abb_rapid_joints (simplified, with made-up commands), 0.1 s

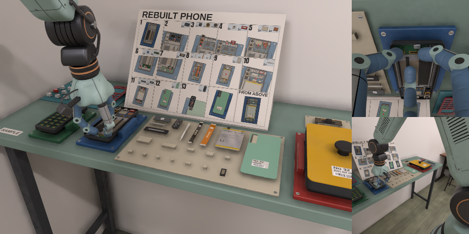R joints -11 15 115 -8 32 -46, 435 77 37, 15 -1 -99, 46 89 6, 24, tips 0 -20 146, 18 10 146, -17 10 147. Torso joints 211. Camera -39 -345 397, 79 38 -48, 42 -91 -2
MoveAbsJ [-11.0,14.9,115.0,-7.5,32.3,-45.9], v10, fine, tool0;
g_MoveTo 24.1;
Set_thumb [0.0,-20.0,145.8];
Set_index [17.7,10.2,145.5];
Set_middle [-17.2,9.7,146.5];
Set_torso [211.5];

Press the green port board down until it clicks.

MoveAbsJ [-10.9,16.8,115.1,-8.0,30.4,-45.3], v80, fine, tool0;
g_MoveTo 25.8;
Set_thumb [0.0,-20.5,146.2];
Set_index [18.7,11.2,147.5];
Set_middle [-17.5,9.9,146.7];
